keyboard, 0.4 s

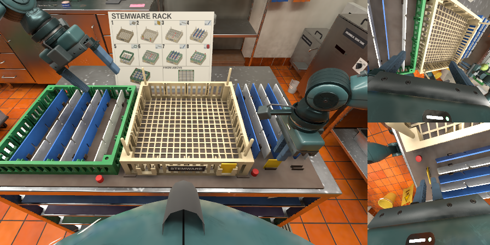R 257 411 261, 0 100 0, 1 0 100, 15. L -230 285 416, 50 86 0, 86 -50 0, 110. Base. Head 0 48. Camera 504, 0 74 67, 100 0 0

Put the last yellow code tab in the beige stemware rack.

R> f4
